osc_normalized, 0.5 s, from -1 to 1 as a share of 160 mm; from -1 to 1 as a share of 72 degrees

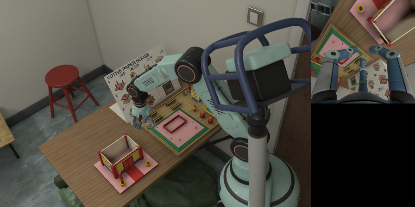R 480 -125 197, 1 -2 -100, 97 -25 2, 34, tips 0 -25 147, 21 12 146, -21 12 147. Base. Camera -25 842 1376, 29 -66 -69, -94 -32 -10

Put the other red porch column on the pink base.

[-0.152, -0.751, -0.032, -0.009, -0.007, 0.000, 0.52, 0.000, 0.000, 0.000, 0.000, 0.000, 0.000, 0.000, 0.000, 0.000, 0.000, 0.000, 0.000]
